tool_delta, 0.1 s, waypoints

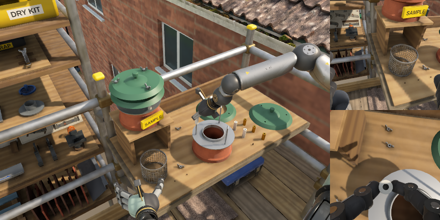R 126 805 940, -34 81 47, 74 -8 67, 11, tips 0 -15 145, 23 89 140, 0 14 146, -23 89 140. L -111 748 513, -23 40 89, 97 0 25, 126, tips 0 76 145, 23 -74 147, 0 -74 147, -23 -74 147. Base. Camera 1052, -2 63 77, 100 4 0

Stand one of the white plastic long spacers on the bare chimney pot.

R490498513501500501489t500510496i500501499m500484493r500501499 L500501500 B500501500
